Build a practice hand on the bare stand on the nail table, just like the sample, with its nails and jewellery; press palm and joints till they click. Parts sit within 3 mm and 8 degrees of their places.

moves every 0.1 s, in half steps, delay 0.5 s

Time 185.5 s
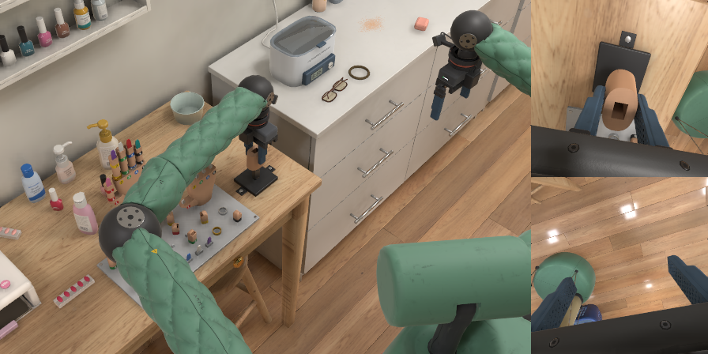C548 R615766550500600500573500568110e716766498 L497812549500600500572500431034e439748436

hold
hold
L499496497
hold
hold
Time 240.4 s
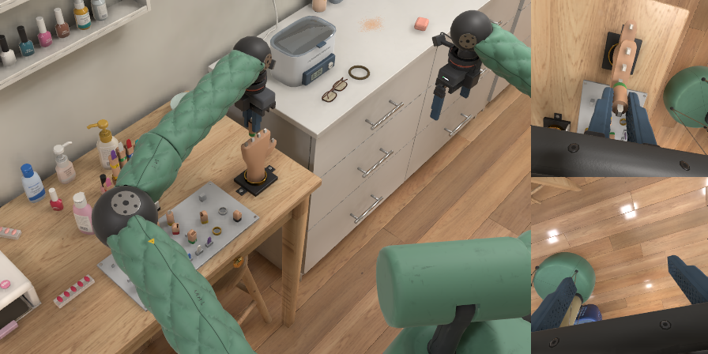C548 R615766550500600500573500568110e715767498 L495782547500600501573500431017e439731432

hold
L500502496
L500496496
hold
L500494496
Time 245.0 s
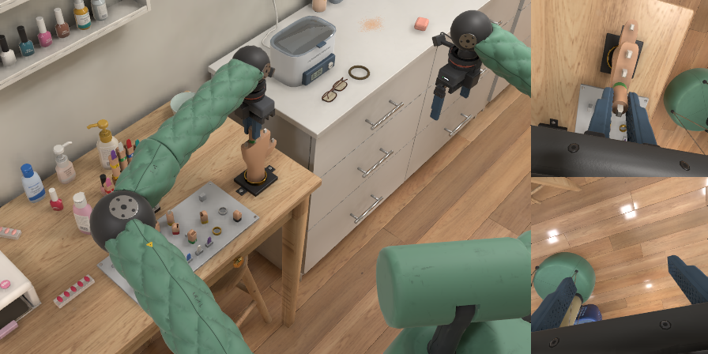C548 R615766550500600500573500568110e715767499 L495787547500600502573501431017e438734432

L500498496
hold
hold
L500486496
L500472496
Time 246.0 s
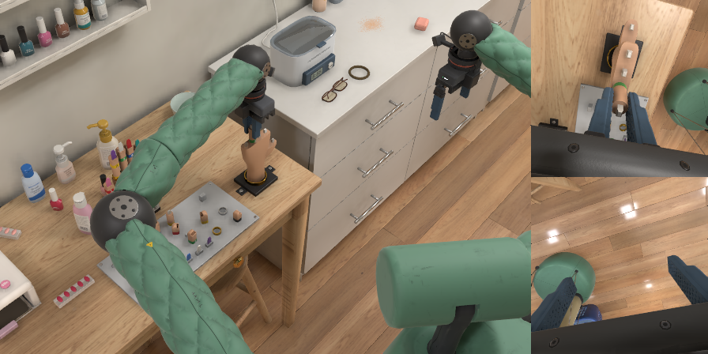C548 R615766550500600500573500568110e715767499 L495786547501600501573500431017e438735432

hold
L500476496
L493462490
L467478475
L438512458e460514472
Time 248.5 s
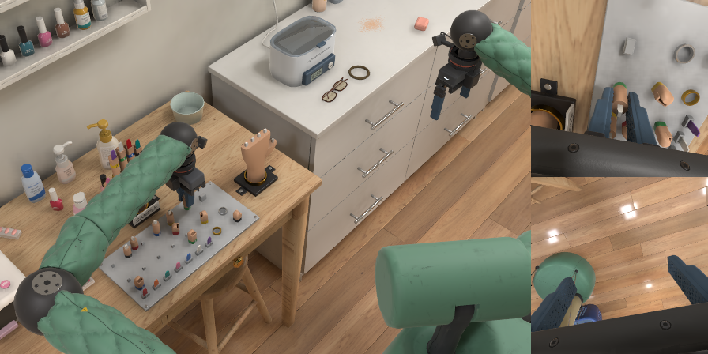C548 R615766550500600500573500568110e716767498 L453822520500600501572501431017e408752402

hold
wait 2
L499498497
L499504497
L499508497
L499508497
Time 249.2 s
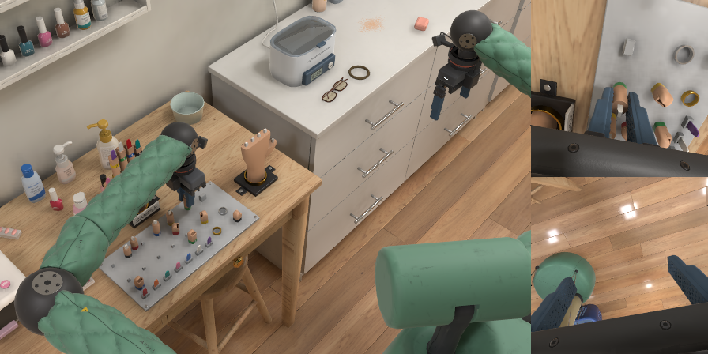C548 R615766550500600500573500568110e716767498 L453822521500600501572500431017e408752402

L499508497499500502500
L499506497
L501502498
hold
hold
hold
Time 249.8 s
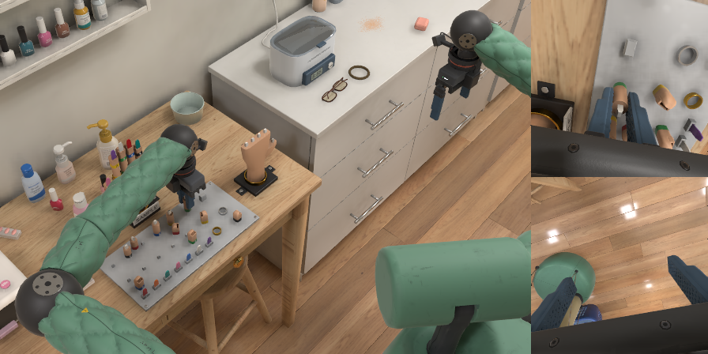C548 R615766550500600500573500568110e716767498 L453824521500600501572500431017e408753402

L500498496501500498513
hold
L499498497500500500500
hold
L501496498
hold
L501486498
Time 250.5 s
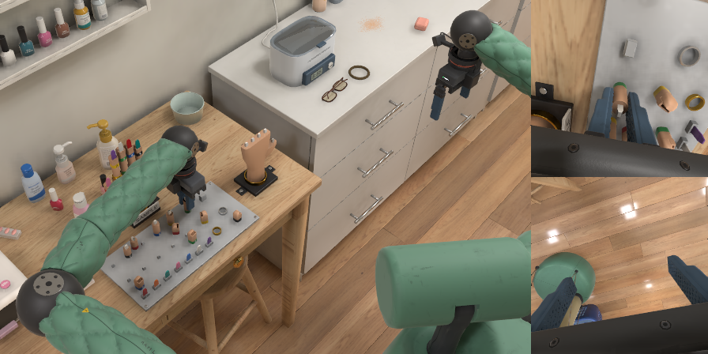C548 R615766550500600500573500568110e716767498 L453825520500600501572500431017e408753402

L501468498
L509444504500500500516e513474515
L525422513
L545414526
L562418538
L573430543e554470565
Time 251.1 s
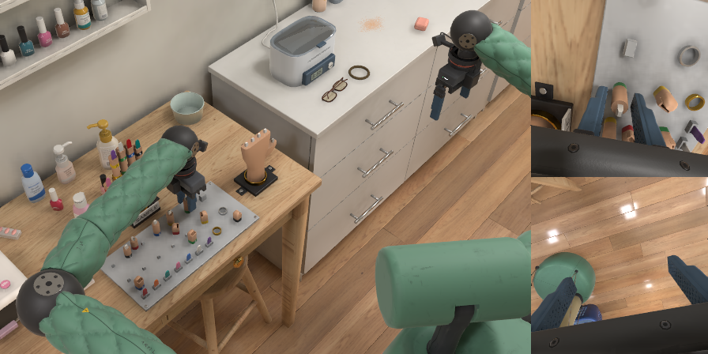C548 R615766550500600500573500568110e716767498 L453824521500600500572500431030e408753402

L576436546e560470568
L576440546e564476569
L576442546e566482568
L578442547e571482568
L576442546e572484564
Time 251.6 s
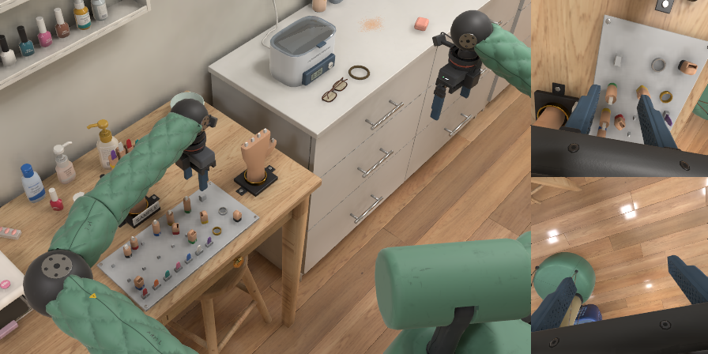C548 R615766550500600500573500568110e716767498 L462806526500600500572500431046e414744409

L576450546e575486563
L570470544e574494561
L552492531
L525512513
L506516501
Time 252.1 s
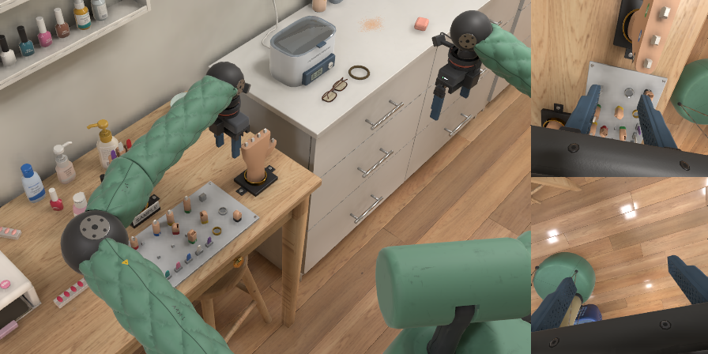C548 R615766550500600500573500568110e715767498 L484789541500600500572500431046e432735427

hold
hold
hold
L501498498
L501508498500500500497
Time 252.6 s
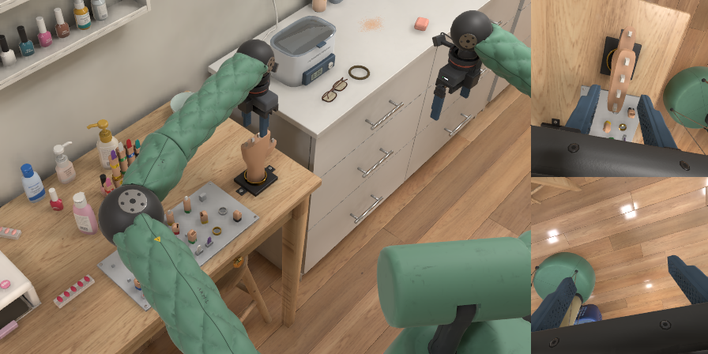C548 R615766550500600500573500568110e715767499 L497787549500600500572500431046e441734434

L499524497
L499542497
L499552497e507534514
L501550498e508532512
L500538496e508528512
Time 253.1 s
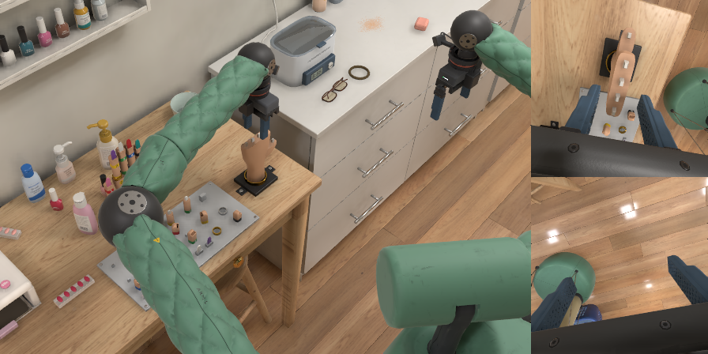C548 R615766550500600500573500568110e715767498 L497787549500600500572500431046e441735435

L502522496
L499508497
hold
hold
L500496496500500500460
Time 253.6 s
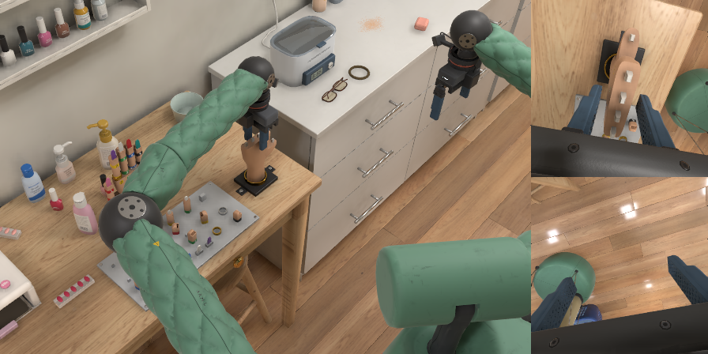C548 R615766550500600500573500568110e715767498 L497798549500600500572500431043e441740435

L502496496500500500460
L501496498500500500460
L499498497500500500464
L499498497
hold
hold
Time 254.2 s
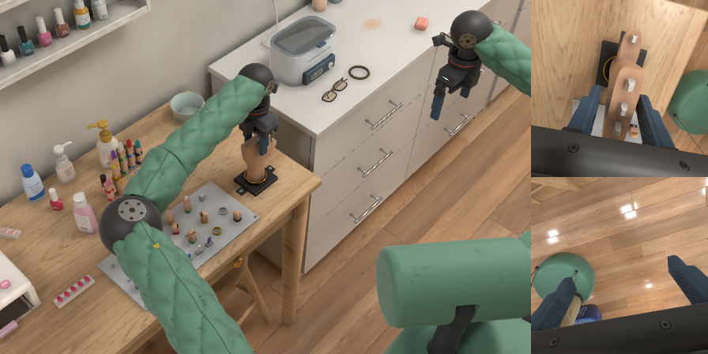C548 R615766550500600500573500568110e715767498 L497802549500600500572500431043e440742435

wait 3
L499492497
L499488497
L499482497
L499476497
L499468497
L499460497
L501466498
L501476498
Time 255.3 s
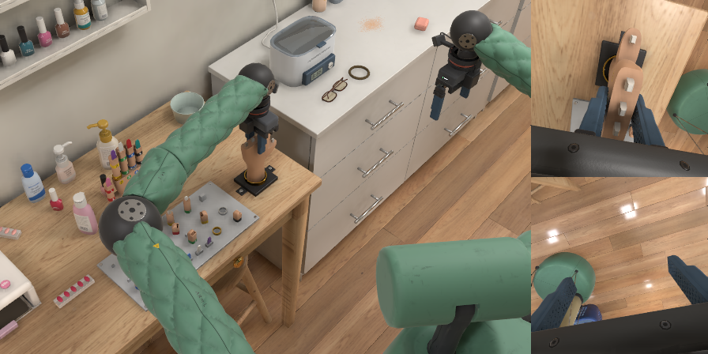C548 R615767550500600500573500568110e715767499 L497802549500600500572500431028e440742435

L501484498
L499492497
hold
hold
hold
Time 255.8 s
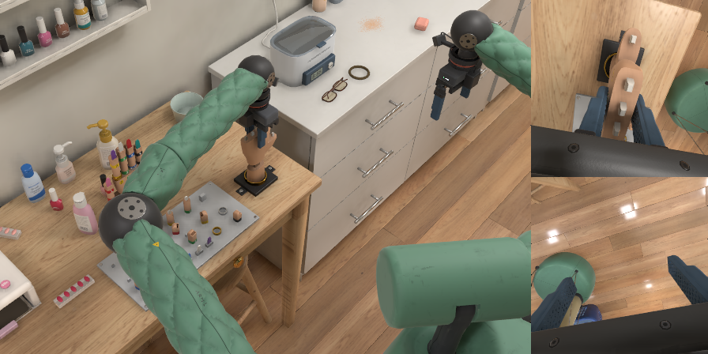C548 R615766550500600500573500568110e715767498 L497796549500600500572500431028e441739435

hold
L501496498501486498500e513502510
L499496497501470498500
L500494496500452500500
L500494496500436500500
L502496496500428500500e515494511
L501496498500428500500
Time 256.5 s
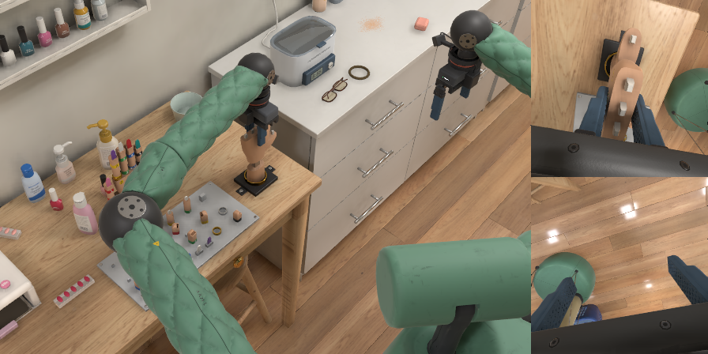C548 R615766550500600500573500568110e715767498 L497795549500600500573500432028e441738435

L501494498500426500500
L499496497500424500500e516496509
L499496497500426500500
L500494496500428500500
L500496496500426500500e515494511
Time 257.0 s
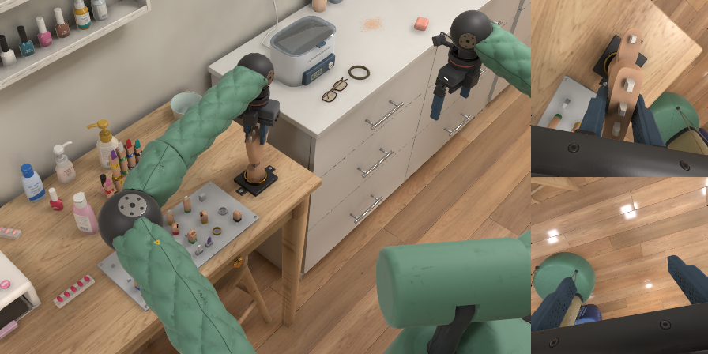C548 R615766550500600500573500568110e715767498 L497795549500600500597500477028e441735435

L500496496502424501500
L501494498502426501500
L501496498500426500500e519496512
L499496497500426500500
L500496496500426500500e518492510
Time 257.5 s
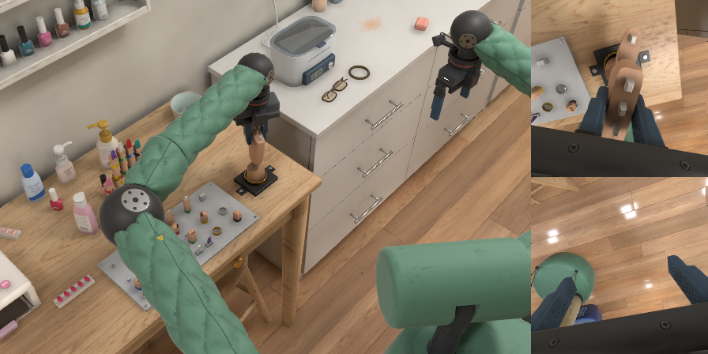C548 R615766550500600500573500568110e715767499 L497795549500600500590500543028e442732434

L500496496500426500500
L499494497500426500500e519492511
L501494498500424500500
L501494498500426500500
L500496496500426500500e518492510
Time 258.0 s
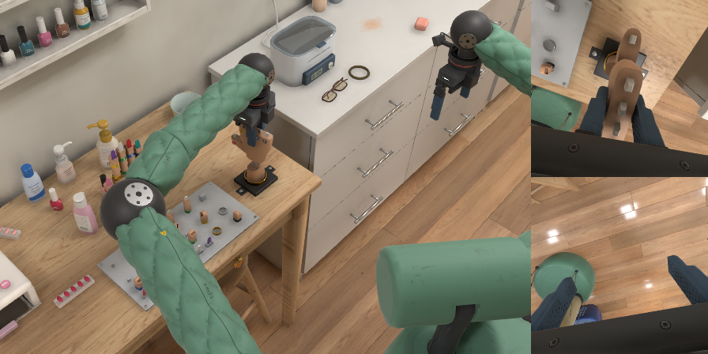C548 R615766550500600500573500568110e715767498 L497795549500600500548500588028e443729434

L500496496502428501500
L500496496502434501500
L499496497500440500500e519496511
L499494497500458500500
L499496497500472500500
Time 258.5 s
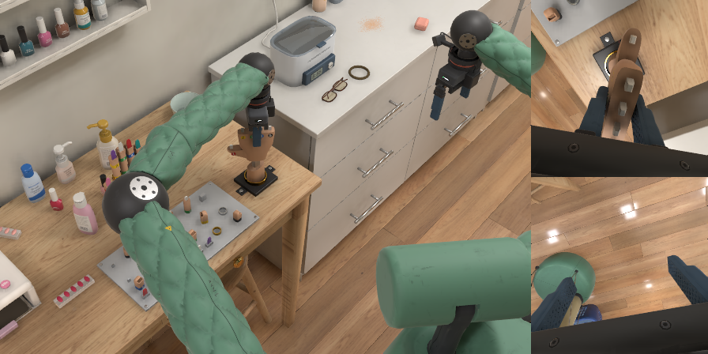C548 R615766550500600500573500568110e715767499 L497795549500600500481500598028e445724434

L501496498500486500500
hold
hold
L500496496
hold
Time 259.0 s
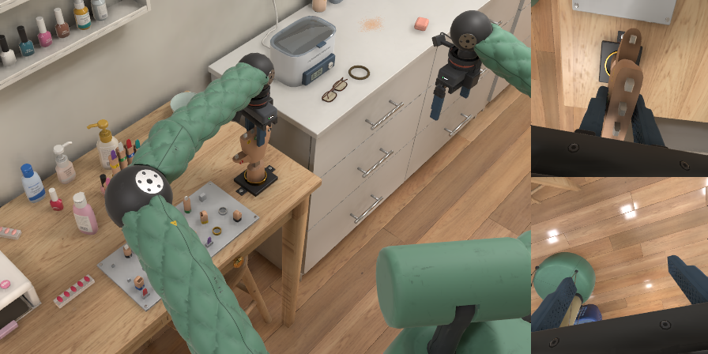C548 R615766550500600500573500568110e715767499 L497795549500600500432500573028e447719433

L500502496
L500510496
L500516496
L499518497
L499518497
L500518496
L500518496
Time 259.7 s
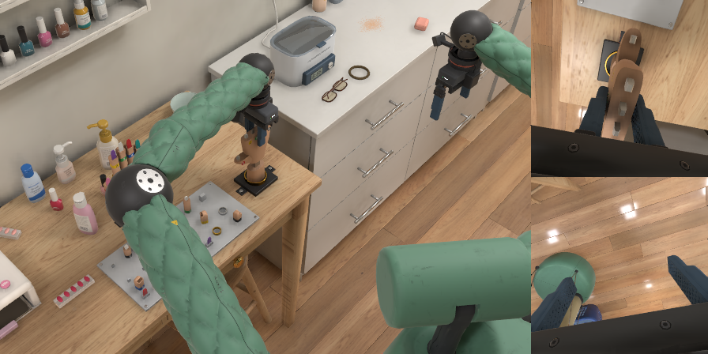C548 R615766550500600500573500568110e715767499 L497795549500600500428500569028e447720434

L499518497e512518516
L499516497
L499522497
L499524497
L499520497
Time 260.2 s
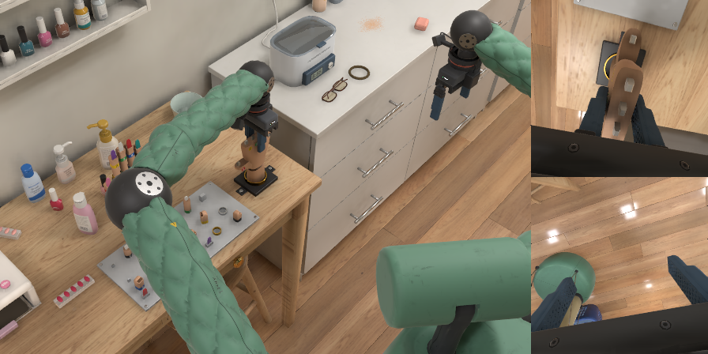C548 R615766550500600500573500568110e715767499 L497801549500600500428500569028e447722434

L500508496
L500498496
L500496496
hold
L500494496
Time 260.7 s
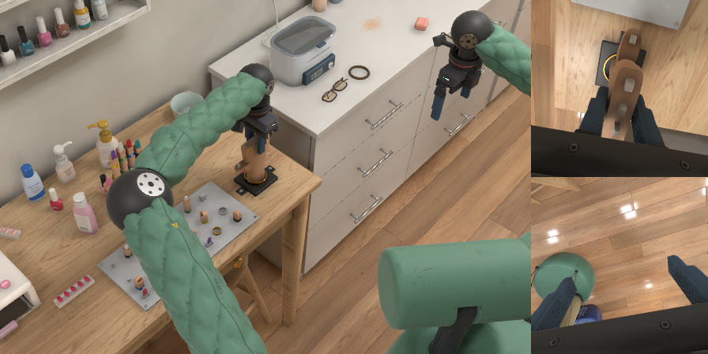C548 R615766550500600500573500568110e715767499 L497802549500600500428500569028e447723435

hold
hold
hold
L500496496500500500511
hold
